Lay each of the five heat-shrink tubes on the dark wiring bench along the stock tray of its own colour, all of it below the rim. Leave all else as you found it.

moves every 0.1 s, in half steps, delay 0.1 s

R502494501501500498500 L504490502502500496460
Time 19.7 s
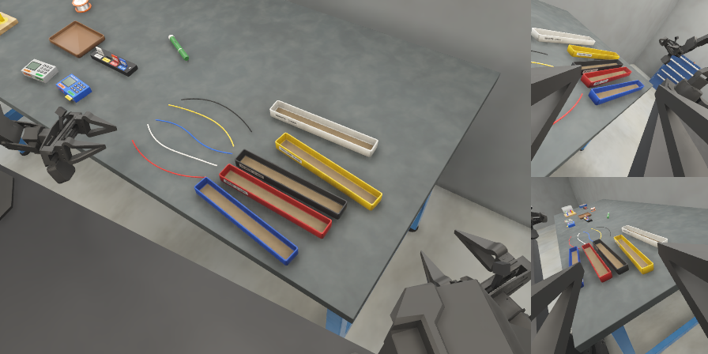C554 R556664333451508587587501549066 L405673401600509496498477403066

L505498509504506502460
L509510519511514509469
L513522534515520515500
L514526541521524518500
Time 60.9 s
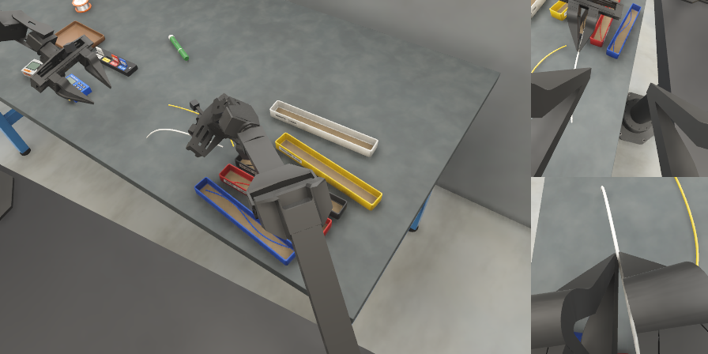C554 R445693421437569536546496589003 L401661421572555459448505415050

R613392513523514512500
R627414515521512507500
R638434515518512504500
R641448517517510501500
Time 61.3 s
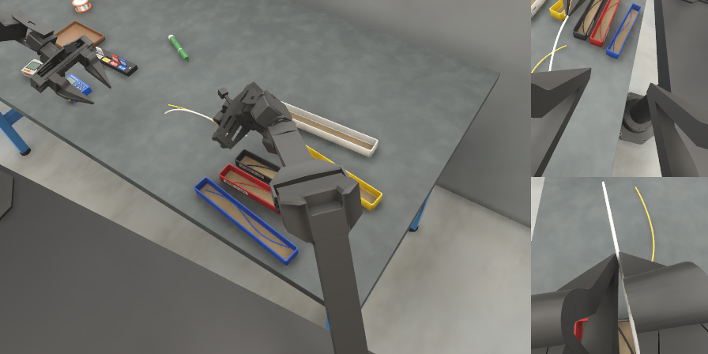C554 R463686423437563545551491585003 L401661421572555459448505415050

R641454517515510500500
R642462515515508500500
R640476514513508499500
R640488514510508498500
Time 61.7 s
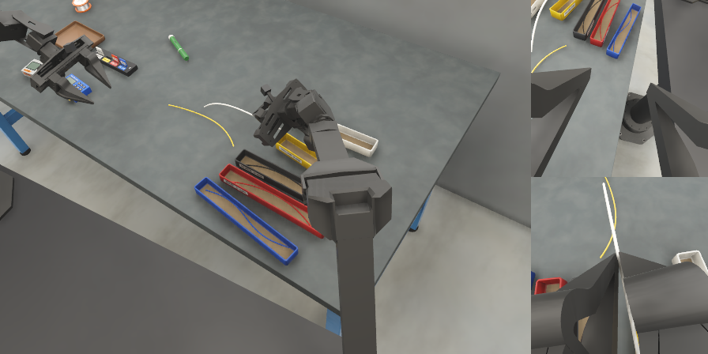C554 R485687424440562550555487583003 L401661421572555459448505415050

R641484518512508499500
R637480521512506499500
R632484523512506499500
R627486524512506499500
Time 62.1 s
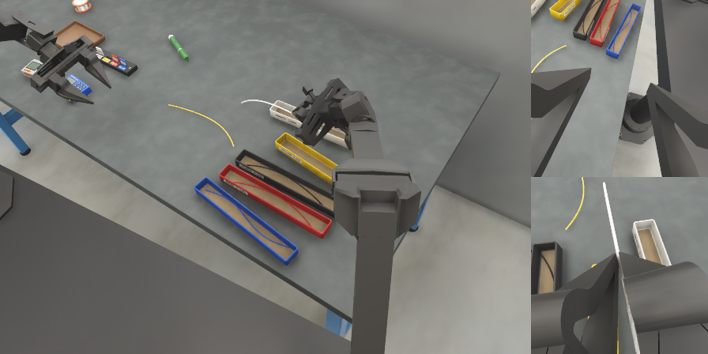C554 R509688427442561554558483580003 L401661421572555459448505415050

R614492520512504499500
R601500514512504499500
R582502512
R567500512
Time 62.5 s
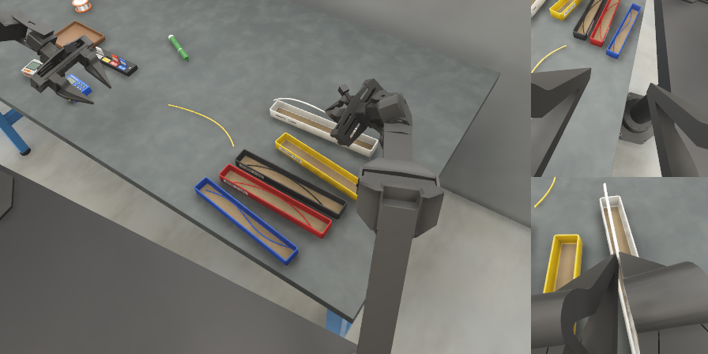C554 R524692428444560557559481578003 L401661421572555459448505415050

R543492510
hold
R511478509
hold
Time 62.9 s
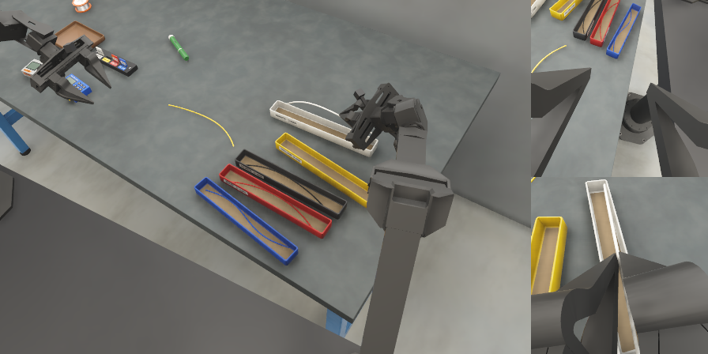C554 R528693428444560557559481578003 L401661421572555459448505415050

hold
hold
hold
hold
